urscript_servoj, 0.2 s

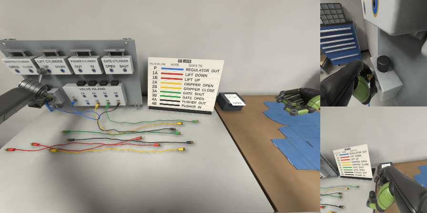R joints 121 102 -102 98 -55 62 -159, 404 -436 1082, 15 77 -62, 98 -18 1, 15, tips 17 26 106, 17 69 108, 6 43 74, -10 40 66, -22 39 59. L joints 84 58 -83 55 -135 63 -70, 627 616 948, 54 1 -84, 2 -100 0, 0, tips 16 -41 103, 20 -50 105, 7 -45 62, -11 -44 56, -22 -42 50. Torso joints 365. Base. Camera 98 -3 1344, 77 -1 -64, -2 -100 0
servoj([2.1194, 1.7804, -1.7837, 1.7044, -0.9599, 1.0828, -2.7787]) # right
rq_move(215) # right
set_thumb([0.017, 0.026, 0.106]) # right
set_index([0.017, 0.069, 0.108]) # right
set_middle([0.006, 0.043, 0.074]) # right
set_ring([-0.010, 0.040, 0.066]) # right
set_little([-0.022, 0.039, 0.059]) # right
servoj([1.4607, 1.0100, -1.4490, 0.9668, -2.3577, 1.1024, -1.2194]) # left
rq_move(255) # left
set_thumb([0.016, -0.041, 0.103]) # left
set_index([0.020, -0.050, 0.105]) # left
set_middle([0.007, -0.045, 0.062]) # left
set_ring([-0.011, -0.044, 0.056]) # left
set_little([-0.022, -0.042, 0.050]) # left
set_torso([0.365])
set_base([0.000, 0.000, 0.0000])

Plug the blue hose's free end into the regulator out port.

servoj([2.1179, 1.7746, -1.7866, 1.7009, -0.9596, 1.0793, -2.7785]) # right
rq_move(213) # right
set_middle([0.006, 0.044, 0.074]) # right
set_little([-0.021, 0.039, 0.059]) # right
servoj([1.4606, 0.9770, -1.4474, 0.9191, -2.3456, 1.0807, -1.2457]) # left
set_thumb([0.021, -0.060, 0.091]) # left
set_index([0.024, -0.033, 0.093]) # left
set_little([-0.021, -0.041, 0.050]) # left
set_base([0.000, 0.000, -0.0001])
